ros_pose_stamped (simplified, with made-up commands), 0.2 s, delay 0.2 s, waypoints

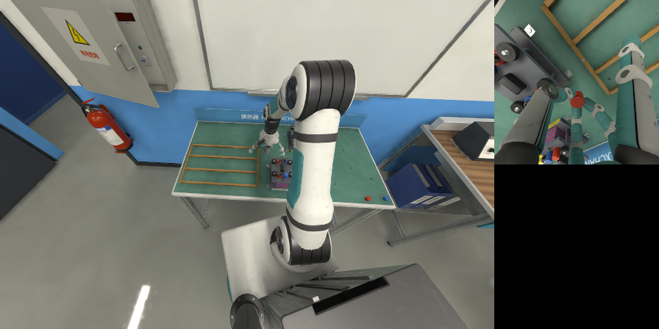R 550 -101 129, 1 0 -100, 93 -38 1, 16, tips 0 -15 145, 100 -32 140, 10 14 146, -9 13 146, -89 -29 145. Base. Camera 12 166 828, 56 -16 -82, -27 -96 0
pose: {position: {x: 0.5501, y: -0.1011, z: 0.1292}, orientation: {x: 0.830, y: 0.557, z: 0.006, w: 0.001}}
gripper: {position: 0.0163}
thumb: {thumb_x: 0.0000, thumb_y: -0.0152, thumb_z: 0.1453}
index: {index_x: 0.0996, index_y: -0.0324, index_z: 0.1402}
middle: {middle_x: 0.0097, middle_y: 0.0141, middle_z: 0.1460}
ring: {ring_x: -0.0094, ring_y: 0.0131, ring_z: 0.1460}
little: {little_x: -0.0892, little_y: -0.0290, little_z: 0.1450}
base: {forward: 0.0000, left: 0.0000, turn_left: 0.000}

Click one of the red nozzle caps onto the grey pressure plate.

pose: {position: {x: 0.4341, y: -0.1173, z: 0.1287}, orientation: {x: 0.857, y: 0.515, z: 0.000, w: -0.001}}
gripper: {position: 0.0021}
thumb: {thumb_x: 0.0000, thumb_y: 0.0112, thumb_z: 0.1257}
index: {index_x: 0.1002, index_y: -0.0325, index_z: 0.1400}
middle: {middle_x: -0.0054, middle_y: -0.0079, middle_z: 0.1290}
ring: {ring_x: 0.0058, ring_y: -0.0071, ring_z: 0.1291}
little: {little_x: -0.0890, little_y: -0.0285, little_z: 0.1448}
base: {forward: 0.0000, left: -0.0007, turn_left: 0.000}
